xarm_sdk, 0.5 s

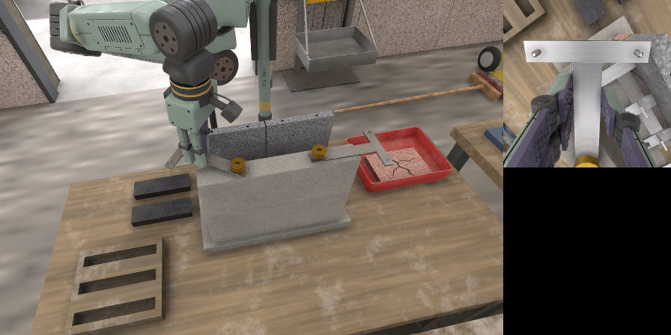R 621 38 286, -2 -9 -100, -95 30 0, 25. Base. Camera 1032 191 711, -66 -8 -75, -8 100 -4
arm.set_servo_cartesian([621.4, 37.6, 285.7, -179.8, -5.3, -107.6])
arm.set_gripper_position(180)
base.move(0.0, 0.0, 0.0)

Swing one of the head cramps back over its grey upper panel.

arm.set_servo_cartesian([593.9, 52.7, 286.5, -179.9, -5.4, -129.3])
arm.set_gripper_position(0)
base.move(0.0, -0.2, 0.0)
